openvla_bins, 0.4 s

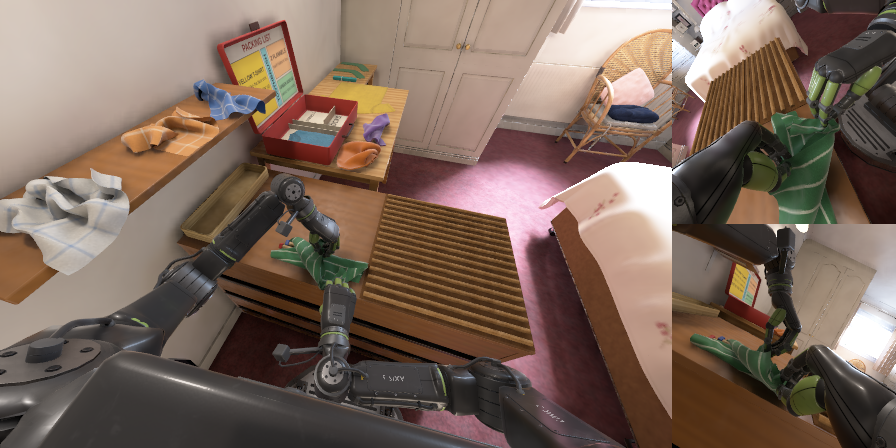R -17 179 604, -9 0 100, 20 -98 1, 0, tips 15 47 121, 21 58 126, 4 54 124, -13 51 122, -27 53 109. L -43 82 655, -16 68 71, -98 -19 -4, 0, tips 15 -46 121, 20 -59 125, 4 -58 124, -12 -55 122, -27 -57 109. Base. Head 12 50. Camera 1309, 0 -64 -77

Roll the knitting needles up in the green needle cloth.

126 122 125 126 123 128 0 128 128 128 128 128 128 128 128 128 128 128 128 128 128 128 122 121 118 120 115 95 0 128 128 128 128 128 128 128 128 128 128 128 128 128 128 128 128 128 128 128 128
